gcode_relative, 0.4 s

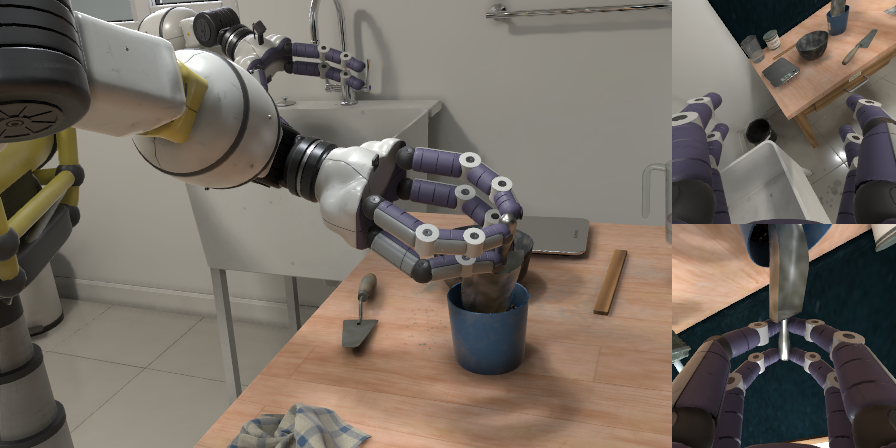R 841 -377 220, 84 -45 -29, 54 75 38, 8, tips 30 -16 232, 29 17 234, -29 20 234, -29 -20 234. L 631 395 247, 66 -56 -49, -74 -55 -37, 202, tips 29 117 235, 29 -117 235, -29 -117 235, -29 117 234. Camera 654 -1218 583, -1 93 -36, 99 -3 -10

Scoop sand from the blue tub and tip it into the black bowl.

T1 G91 G1 X-0.2 Y2.6 Z-22.7 A0.6 B0.1 C-0.2 S0.0
T2 G91 G1 X0.0 Y0.1 Z0.0
